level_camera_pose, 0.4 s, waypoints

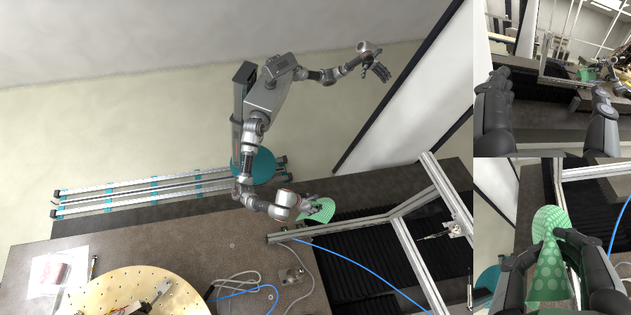R 388 1233 427, 76 64 8, 11 0 -99, 8, tips 0 -15 145, 23 10 146, 0 11 146, -23 15 146. L 788 1055 1125, 5 7 -100, -98 -16 -6, 126, tips 0 76 145, 23 -74 147, 0 -74 147, -23 -74 147. Base. Camera 2371, 0 87 49, 100 0 0
R597808357576564508511500401008t500500500i500500500m500500500r500500500 L697764531505507400402484494126t500500500i500500500m500500500r500500500 B500500500

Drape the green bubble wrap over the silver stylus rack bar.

Rr500499500 L696763531505507400402484494126 B517512500
